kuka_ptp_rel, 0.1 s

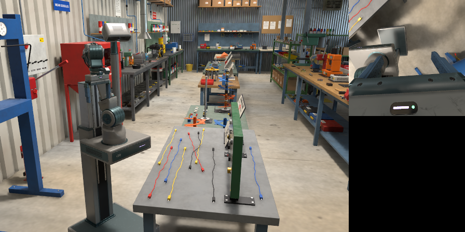R joints -11 -20 -45 104 -14 91 -32, 254 -241 447, 0 0 -100, 0 -100 0, 110. Torso joints 513. Base. Camera 1463 -1141 773, -60 75 -28, 78 63 0

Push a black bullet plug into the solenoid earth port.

PTP_REL {A1 -0.02, A2 0.04, A3 -0.05, A4 -0.02, A5 0.02, A6 -0.01, A7 -0.03}
SET_base({forward 2.9, left 0.0, turn_left 0.70})
